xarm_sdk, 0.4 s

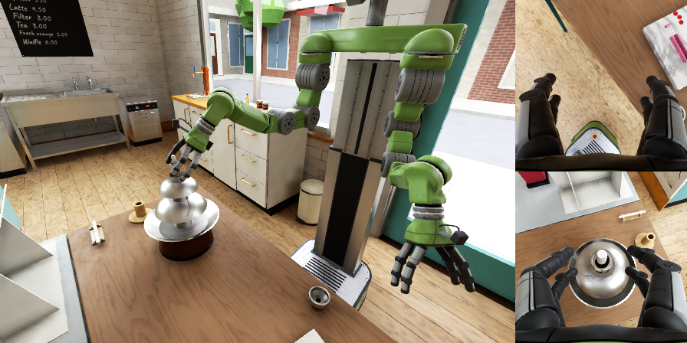R 719 -281 305, 60 -24 -77, -37 -93 0, 77, tips 18 -47 147, 18 46 147, -18 47 147, -18 -47 147. L 492 415 168, 35 35 -87, 71 -71 0, 126, tips 18 74 147, 18 -74 147, -18 -74 147, -18 74 147. Base. Camera 1035 364 642, -65 -60 -46, -68 73 1
right.set_servo_cartesian([718.6, -281.0, 305.4, 179.9, -40.1, -21.7])
right.set_gripper_position(519)
right.move_thumb(18.4, -46.7, 146.5)
right.move_index(18.4, 46.3, 146.8)
right.move_middle(-18.4, 46.7, 146.6)
right.move_ring(-18.4, -46.9, 146.6)
left.set_servo_cartesian([491.6, 414.9, 168.0, -179.9, -29.9, 45.0])
left.set_gripper_position(850)
left.move_thumb(18.4, 73.9, 146.6)
left.move_index(18.4, -74.1, 146.6)
left.move_middle(-18.4, -74.1, 146.6)
left.move_ring(-18.4, 74.0, 146.6)
base.move(0.0, 0.0, 0.0)

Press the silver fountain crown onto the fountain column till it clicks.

right.set_servo_cartesian([695.1, -271.1, 366.9, 179.8, -40.0, -21.7])
right.set_gripper_position(514)
right.move_thumb(18.4, -46.4, 146.5)
right.move_index(18.4, 45.8, 146.8)
right.move_middle(-18.4, 45.7, 146.7)
right.move_ring(-18.4, -45.7, 146.5)
left.set_servo_cartesian([490.9, 415.1, 168.3, -180.0, -30.0, 45.0])
left.move_thumb(18.4, 74.0, 146.6)
left.move_ring(-18.4, 74.1, 146.5)
base.move(0.1, -0.1, 0.0)
